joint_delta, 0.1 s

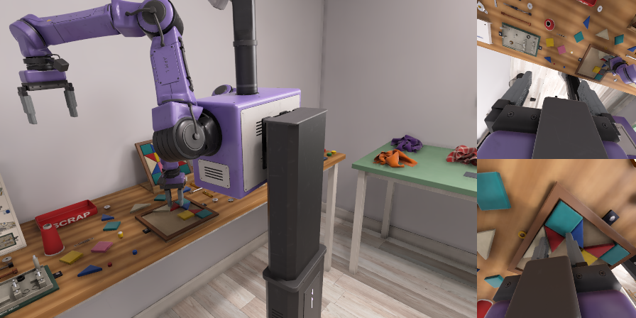R joints 97 8 56 94 77 67 -63, 427 10 30, 0 -1 -100, -80 -60 0, 37. L joints 164 -17 -36 93 54 -101 -4, 450 363 450, 0 0 -100, 0 -100 0, 94. Torso joints 836. Base. Camera -447 678 577, 59 -74 -33, -79 -61 -5

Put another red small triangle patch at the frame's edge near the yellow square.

R538538509540513516488500 L501499500501500500500500
